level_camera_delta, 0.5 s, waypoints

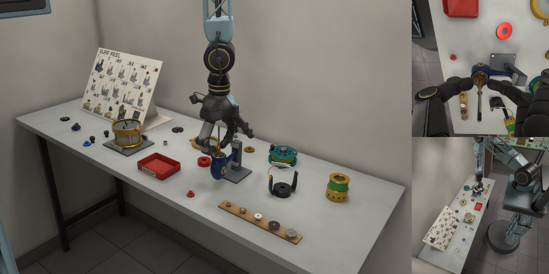R 34 496 937, -1 100 0, 65 1 76, 26, tips 0 -26 158, 30 125 157, 0 23 160, -30 125 157. Base. Camera 619, 0 44 90, 100 0 0

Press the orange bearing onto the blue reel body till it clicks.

R500495500500500500490t500505500i500500501m500495500r500500501 B500500500
